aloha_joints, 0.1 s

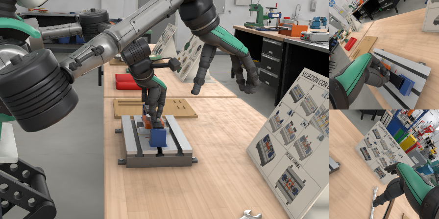R joints 112 90 -73 112 -93 82 -158, 468 -401 258, 0 1 -100, 100 0 0, 96, tips 15 -12 123, 21 106 124, 4 106 125, -13 107 122, -28 104 102. L joints 111 -1 -97 91 74 -108 133, 455 -83 105, 0 -1 -100, -73 -69 1, 6, tips 15 -32 125, 15 -63 126, 6 -43 74, -10 -40 66, -22 -39 60. Torso joints 204. Base. Camera 32 -1099 437, 39 88 -27, 92 -39 4
[1.939, -0.025, -1.699, 1.596, 1.295, -1.878, 2.316, 0.06, 0.015, -0.032, 0.125, 0.015, -0.063, 0.126, 0.006, -0.043, 0.074, -0.010, -0.040, 0.066, -0.022, -0.039, 0.060, 1.951, 1.565, -1.273, 1.950, -1.618, 1.439, -2.753, 1.00, 0.015, -0.012, 0.123, 0.021, 0.106, 0.124, 0.004, 0.106, 0.125, -0.013, 0.107, 0.122, -0.028, 0.104, 0.102, 0.204, 0.000, 0.000, 0.000]

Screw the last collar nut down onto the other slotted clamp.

[1.979, 0.103, -1.727, 1.781, 1.195, -1.671, 2.030, 0.00, 0.015, -0.037, 0.123, 0.016, -0.057, 0.124, 0.006, -0.043, 0.073, -0.010, -0.041, 0.066, -0.021, -0.040, 0.058, 1.949, 1.563, -1.275, 1.950, -1.620, 1.438, -2.752, 1.00, 0.015, -0.012, 0.123, 0.021, 0.106, 0.124, 0.004, 0.106, 0.125, -0.013, 0.107, 0.122, -0.028, 0.104, 0.102, 0.205, 0.000, 0.000, 0.000]
